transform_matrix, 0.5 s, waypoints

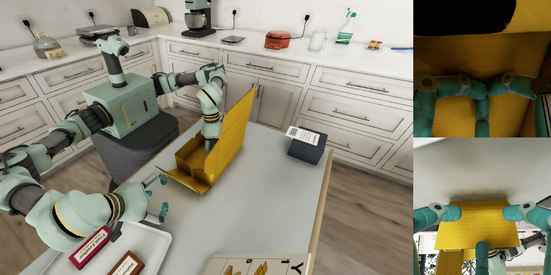R 533 -299 89, 0 76 -65, -84 35 41, 56, tips 0 -36 137, 31 18 137, -31 18 137. L 550 -3 11, 20 -8 -98, 86 49 13, 4, tips 0 13 130, 7 1 125, -9 -5 129. Base. Camera 812 -484 555, -41 64 -64, 84 54 -1
right matrix: -0.540 -0.841 0.001 0.533 -0.550 0.354 0.757 -0.299 -0.637 0.408 -0.654 0.089; gripper: 0.056; thumb: 0.000 -0.036 0.137; index: 0.031 0.018 0.137; middle: -0.031 0.018 0.137
left matrix: -0.465 0.863 0.196 0.550 0.870 0.486 -0.079 -0.003 -0.164 0.134 -0.977 0.011; gripper: 0.004; thumb: 0.000 0.013 0.130; index: 0.007 0.001 0.125; middle: -0.009 -0.005 0.129
base: 0.000 0.000 0.000

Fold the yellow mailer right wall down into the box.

right matrix: -0.838 -0.546 -0.004 0.542 -0.351 0.533 0.769 -0.294 -0.418 0.646 -0.639 0.081; middle: -0.031 0.018 0.138
left matrix: -0.464 0.863 0.201 0.550 0.869 0.488 -0.086 -0.004 -0.172 0.135 -0.976 -0.007; gripper: 0.010; thumb: 0.000 0.014 0.132; index: 0.011 -0.006 0.132; middle: -0.011 -0.007 0.131
